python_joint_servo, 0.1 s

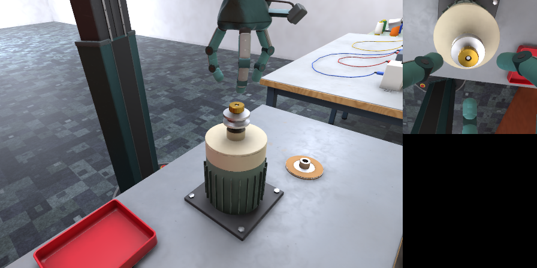R joints 50 50 53 38 -104 93, 474 -376 1053, -4 -4 -100, -69 -72 5, 68, tips 0 -42 152, 37 21 152, -37 21 152. Torso joints 819. Base. Camera 568 -851 1224, -30 80 -53, 94 32 -5
arm.servo_j([0.868, 0.877, 0.925, 0.665, -1.819, 1.628])
arm.gripper.move(0.068)
arm.move_thumb(0.000, -0.042, 0.152)
arm.move_index(0.037, 0.021, 0.152)
arm.move_middle(-0.037, 0.021, 0.152)
torso.move(0.819)
base.move(0.000, 0.000, 0.000)

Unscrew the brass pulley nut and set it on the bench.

arm.servo_j([0.868, 0.872, 0.935, 0.665, -1.821, 1.629])
arm.move_thumb(0.000, -0.043, 0.153)
